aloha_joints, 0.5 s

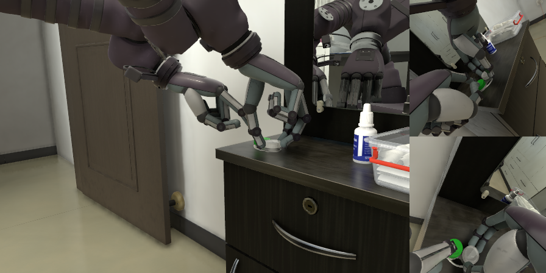R joints 36 30 31 101 -89 46 91, 675 -430 642, 3 0 -100, 72 -69 2, 23, tips 16 23 140, 24 62 141, 6 60 140, -9 34 59, -23 35 53. L joints -44 74 -20 42 47 38 -57, 679 -319 625, 10 -25 -96, -39 88 -27, 0, tips 35 -89 105, 30 -118 140, 5 -31 67, -9 -29 61, -21 -31 56. Torso joints 180. Camera 92 -680 789, 81 54 -21, 55 -84 -4
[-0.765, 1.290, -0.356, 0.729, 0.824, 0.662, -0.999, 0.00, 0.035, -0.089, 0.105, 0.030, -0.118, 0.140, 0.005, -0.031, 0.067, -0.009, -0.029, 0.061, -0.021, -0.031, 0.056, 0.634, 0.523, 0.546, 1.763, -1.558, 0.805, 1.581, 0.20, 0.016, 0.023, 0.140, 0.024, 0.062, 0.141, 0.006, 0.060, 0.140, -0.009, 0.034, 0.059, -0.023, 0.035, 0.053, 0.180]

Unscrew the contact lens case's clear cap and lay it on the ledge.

[-0.780, 1.342, -0.402, 0.683, 0.768, 0.715, -0.920, 0.00, 0.035, -0.088, 0.105, 0.026, -0.089, 0.147, 0.005, -0.031, 0.067, -0.009, -0.029, 0.061, -0.021, -0.031, 0.056, 0.761, 0.497, 0.619, 1.770, -1.429, 0.528, 1.089, 0.07, 0.016, 0.029, 0.139, 0.023, 0.058, 0.140, 0.006, 0.058, 0.139, -0.009, 0.036, 0.058, -0.023, 0.035, 0.052, 0.179]
